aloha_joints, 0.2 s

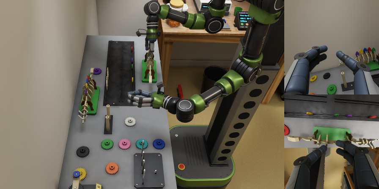R joints -1 -6 115 37 -107 94, 413 -167 1037, 4 -9 -100, 13 -99 9, 22, tips 0 -20 146, 12 18 147, -12 18 147. L joints 31 -17 100 85 -71 -25, 525 280 1128, 99 -5 12, -1 -94 -34, 22, tips 0 20 145, 12 -19 147, -12 -19 147. Torso joints 830. Base. Camera 546 1059 1945, -6 -69 -72, -100 4 5
[0.550, -0.296, 1.749, 1.478, -1.246, -0.429, 0.17, 0.000, 0.020, 0.145, 0.012, -0.019, 0.147, -0.012, -0.019, 0.147, -0.012, -0.113, 2.001, 0.638, -1.874, 1.645, 0.17, 0.000, -0.020, 0.146, 0.012, 0.018, 0.147, -0.012, 0.018, 0.147, 0.830, 0.000, 0.000, 0.000]

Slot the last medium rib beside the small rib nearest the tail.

[0.550, -0.297, 1.750, 1.479, -1.247, -0.430, 0.17, 0.000, 0.020, 0.145, 0.012, -0.019, 0.147, -0.012, -0.019, 0.147, -0.059, -0.091, 1.985, 0.549, -1.956, 1.230, 0.25, 0.000, -0.025, 0.146, 0.012, 0.024, 0.147, -0.012, 0.024, 0.147, 0.830, 0.000, 0.000, 0.000]
